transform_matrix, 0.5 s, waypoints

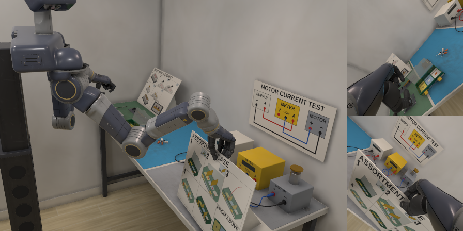R 521 -453 289, -1 0 -100, 98 18 -1, 0, tips 17 42 124, 22 54 126, 5 52 124, -12 49 121, -27 49 109. L 360 443 262, 26 22 -94, -97 4 -26, 12, tips 17 -28 106, 17 -66 108, 6 -43 74, -10 -41 66, -22 -39 59. Base. Camera -44 -1245 811, 41 84 -36, 90 -43 4
right matrix: -0.179 0.984 -0.009 0.521 0.984 0.179 -0.004 -0.453 -0.003 -0.010 -1.000 0.289; gripper: 0.000; thumb: 0.017 0.042 0.124; index: 0.022 0.054 0.126; middle: 0.005 0.052 0.124; ring: -0.012 0.049 0.121; little: -0.027 0.049 0.109
left matrix: 0.022 -0.966 0.259 0.360 -0.974 0.037 0.221 0.443 -0.223 -0.257 -0.940 0.262; gripper: 0.012; thumb: 0.017 -0.028 0.106; index: 0.017 -0.066 0.108; middle: 0.006 -0.043 0.074; ring: -0.010 -0.041 0.066; little: -0.022 -0.039 0.059
base: 0.000 0.000 0.000

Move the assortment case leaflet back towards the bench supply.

right matrix: -0.178 0.984 0.017 0.512 0.984 0.178 0.000 -0.453 -0.003 0.017 -1.000 0.327; thumb: 0.020 0.077 0.104; index: 0.019 0.031 0.114; middle: 0.004 0.044 0.120; ring: -0.011 0.043 0.119
left matrix: 0.022 -0.965 0.260 0.360 -0.975 0.037 0.221 0.443 -0.223 -0.258 -0.940 0.262; gripper: 0.013; thumb: 0.017 -0.027 0.107; index: 0.018 -0.067 0.108; middle: 0.006 -0.043 0.075; ring: -0.010 -0.040 0.066; little: -0.021 -0.040 0.059
